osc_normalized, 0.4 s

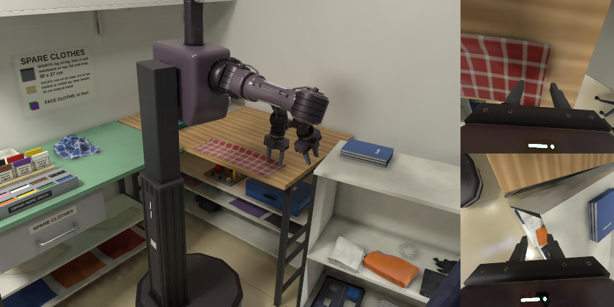R 411 -320 971, 42 0 -91, 91 1 42, 40. L 443 -80 852, -1 3 -100, 23 -97 -3, 54. Base. Camera -737 -1204 1661, 57 70 -43, 78 -62 2

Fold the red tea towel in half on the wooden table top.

[0.000, 0.000, 0.000, 0.000, 0.000, 0.000, 0.28, -0.019, -0.013, -0.159, 0.004, 0.003, -0.049, 0.09, 0.000, 0.000, 0.000]
